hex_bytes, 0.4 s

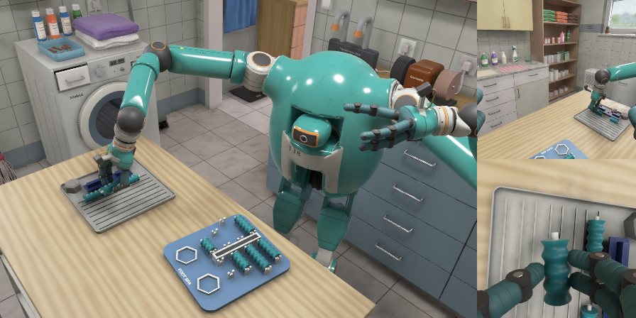R -352 758 963, -35 94 1, -72 -28 64, 20, tips 0 -19 145, 12 18 146, -12 19 146. L 254 402 728, -100 7 1, 2 3 100, 126, tips 0 75 145, 12 -74 147, -12 -74 147. Base. Camera 855, 2 56 83, 100 -3 0

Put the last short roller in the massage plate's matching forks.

72C4A86C688797C4B5F5D800800800800800800800800800800800800800800800000800800800800800800800800800800800800
